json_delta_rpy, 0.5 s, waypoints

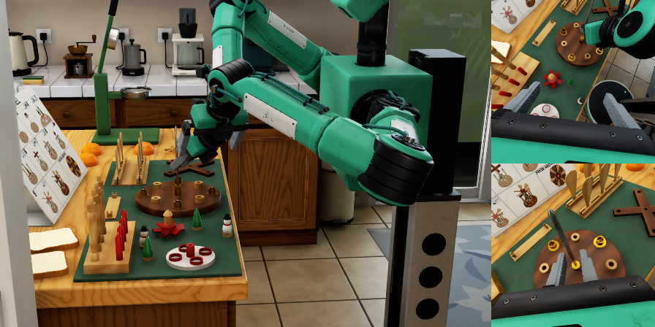R 540 6 115, 58 -48 -66, -64 -77 0, 24. L 476 258 234, 21 -57 -79, -94 -34 0, 110. Base. Camera 529 1628 632, -9 -95 -30, -100 10 1

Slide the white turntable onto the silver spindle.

{"right": {"position": {"x": -34.5, "y": 13.0, "z": 35.6}, "rotation": {"roll": 1.2, "pitch": 0.1, "yaw": 0.7}, "grip": 0.58}, "left": {"position": {"x": 2.5, "y": 24.6, "z": -33.1}, "rotation": {"roll": -0.6, "pitch": 0.0, "yaw": 6.6}, "grip": 0.57}}
